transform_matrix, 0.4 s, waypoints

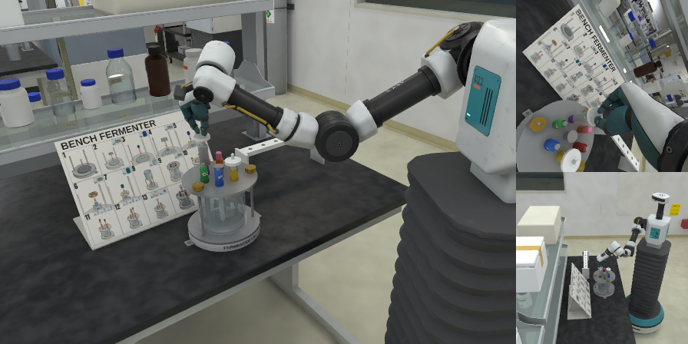R 604 -316 295, -15 -17 -98, 71 -70 1, 0, tips 15 36 124, 16 58 125, 7 44 69, -10 41 62, -21 40 56. Base. Camera 517 725 710, -5 -88 -46, -100 7 -4
matrix: 0.688 0.711 -0.145 0.604 0.691 -0.703 -0.167 -0.316 -0.221 0.015 -0.975 0.295; gripper: 0.000; thumb: 0.015 0.036 0.124; index: 0.016 0.058 0.125; middle: 0.007 0.044 0.069; ring: -0.010 0.041 0.062; little: -0.021 0.040 0.056
base: 0.000 0.000 0.000

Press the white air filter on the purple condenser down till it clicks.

matrix: 0.684 0.712 -0.159 0.604 0.693 -0.702 -0.162 -0.317 -0.228 0.001 -0.974 0.310; gripper: 0.020; thumb: 0.015 0.023 0.125; index: 0.015 0.073 0.125; middle: 0.007 0.043 0.073; ring: -0.011 0.041 0.065; little: -0.022 0.039 0.060
